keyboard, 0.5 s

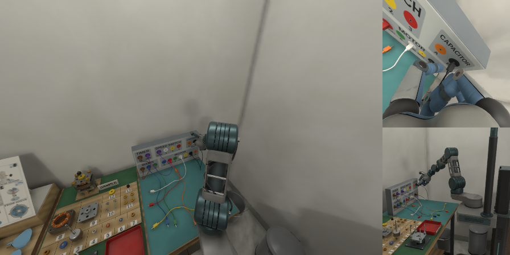R 45 581 741, -31 71 64, 90 0 44, 21, tips 0 -22 158, -23 0 94, 0 18 157, 17 0 122. Base. Camera 761, 0 51 86, 100 0 0

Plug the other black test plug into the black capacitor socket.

> x21 thumb 0 16 -1 middle 0 -16 -4
